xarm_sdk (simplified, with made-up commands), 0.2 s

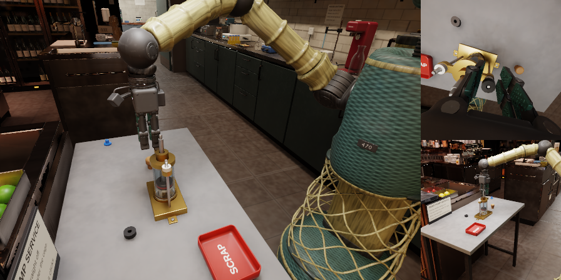R 834 -317 185, 0 -1 -100, -25 -97 1, 34. Base. Camera 1037 232 496, -53 -70 -48, -81 59 3
arm.set_servo_cartesian([834.5, -317.1, 184.7, 179.6, 0.1, -14.3])
arm.set_gripper_position(257)
base.move(0.0, 0.0, 0.0)

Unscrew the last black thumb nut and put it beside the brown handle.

arm.set_servo_cartesian([817.5, -316.1, 185.1, 179.7, 0.0, -14.3])
arm.set_gripper_position(256)
base.move(0.2, 0.0, 0.0)
